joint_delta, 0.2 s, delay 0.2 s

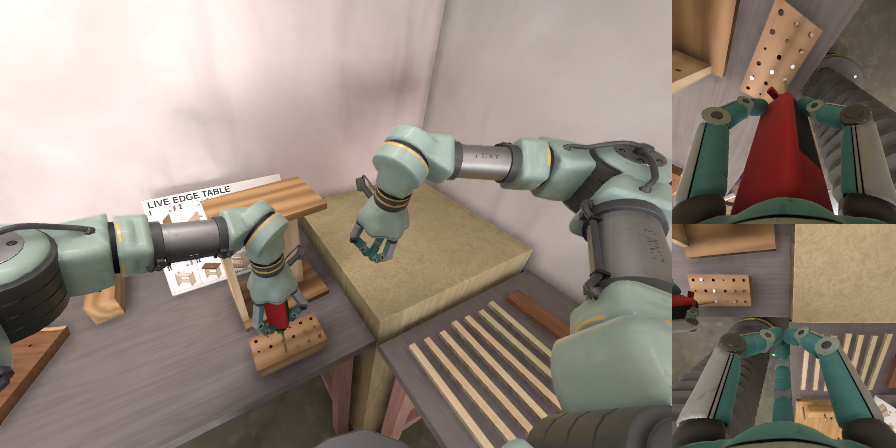R joints 108 63 -98 123 -123 102 -32, 455 -310 1159, 24 0 -97, -49 -86 -12, 0, tips 0 -9 145, 5 4 146, -8 2 146. L joints 96 -4 -108 79 -106 86 -65, 483 -101 1039, 1 -1 -100, -51 -86 0, 39, tips 0 25 145, 21 -16 146, -30 -10 146. Torso joints 497. Base. Head -27 36. Camera 105 -44 1548, 72 -37 -59, -46 -89 0

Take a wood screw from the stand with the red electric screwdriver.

R500500500499500500500500t500501500i497499498m503499498 L491498495496496494502485t500469481i461522469m546523465
